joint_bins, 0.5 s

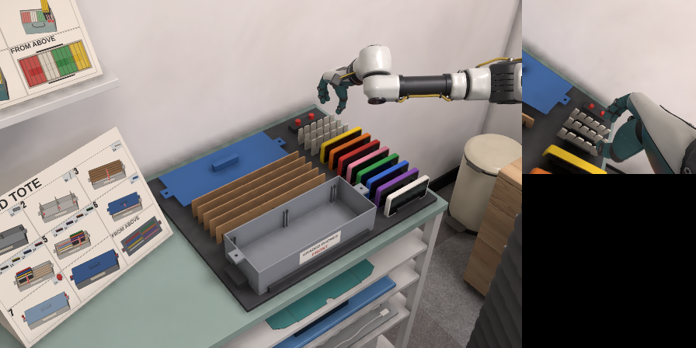R joints 2 54 85 16 -67 64, 418 -645 162, 5 -8 -100, 51 -86 10, 41, tips 15 18 124, 24 73 126, 6 75 125, -10 40 66, -21 39 60. Torso joints 435. Base. Camera 692 678 1106, -4 -74 -67, -100 7 -1

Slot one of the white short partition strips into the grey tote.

167 105 67 114 159 92 28 128 137 128 128 121 128 128 119 128 128 128 128 128 128 128 128 128 128 128
